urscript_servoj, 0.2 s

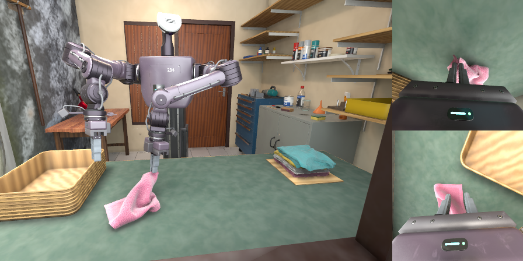R joints 106 22 -115 78 -68 10 15, 611 -127 190, 19 1 -98, -73 -66 -15, 33. L joints 92 21 -109 95 -63 -6 122, 485 27 89, 13 -11 -99, 67 74 0, 5. Torso joints 759. Base. Camera 1198 261 453, -96 -9 -27, -9 100 0
servoj([1.8560, 0.3906, -2.0073, 1.3548, -1.1806, 0.1700, 0.2535]) # right
rq_move(179) # right
servoj([1.6035, 0.3653, -1.9076, 1.6664, -1.1000, -0.0991, 2.1283]) # left
rq_move(243) # left
set_torso([0.759])
set_base([0.000, 0.000, 0.0000])

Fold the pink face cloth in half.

servoj([1.8010, 0.3231, -2.0225, 1.2788, -1.1750, 0.1661, 0.2561]) # right
rq_move(172) # right
rq_move(239) # left
set_base([0.000, 0.000, 0.0001])
